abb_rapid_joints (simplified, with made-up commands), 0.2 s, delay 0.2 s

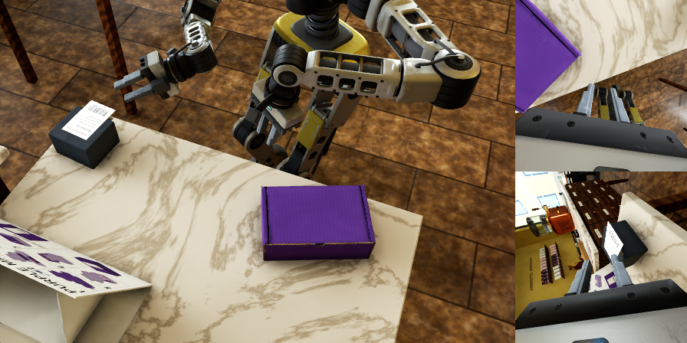R joints 32 5 -56 97 -39 -94 -20, 536 -76 141, 85 -40 -34, -31 14 -94, 36. L joints 96 75 -95 123 -85 80 47, 369 270 183, 9 -17 -98, -2 -99 16, 25. Torso joints 424. Base. Camera 835 814 987, -38 -47 -80, -79 61 2
T_ROB_R: MoveAbsJ [32.3,4.9,-55.6,96.7,-39.4,-93.8,-20.0], v10, fine, tool0;
T_ROB_R: g_MoveTo 36.0;
T_ROB_L: MoveAbsJ [96.4,75.4,-94.9,123.3,-85.1,79.9,46.9], v10, fine, tool0;
T_ROB_L: g_MoveTo 25.5;
Set_torso [423.6];
Set_base [0.0,0.0,0.0];

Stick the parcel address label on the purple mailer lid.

T_ROB_R: MoveAbsJ [32.4,4.6,-55.7,96.4,-39.5,-93.9,-19.9], v20, fine, tool0;
T_ROB_L: MoveAbsJ [96.5,75.8,-94.8,123.6,-85.1,79.9,46.8], v10, fine, tool0;
Set_base [-5.0,0.0,-1.4];
